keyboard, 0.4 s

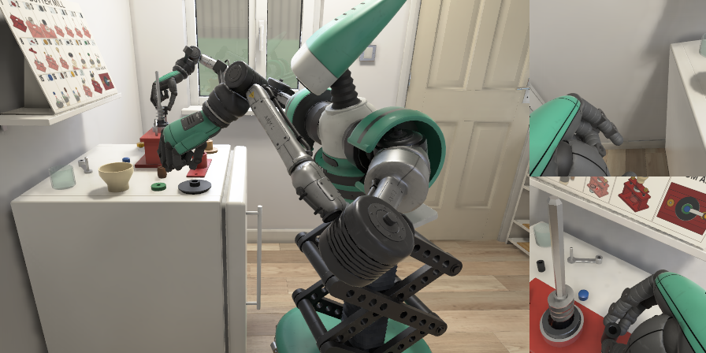R -344 205 1233, 7 91 -42, -98 -2 -22, 10, tips 15 33 124, 24 59 126, 6 58 125, -10 43 56, -22 42 51. L -165 228 677, -18 91 38, 92 1 39, 18, tips 15 -23 124, 15 -70 126, 7 -43 74, -10 -40 66, -22 -39 60. Base. Camera 1219, 1 35 94, 100 -2 0

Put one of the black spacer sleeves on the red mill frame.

R> f35 x10
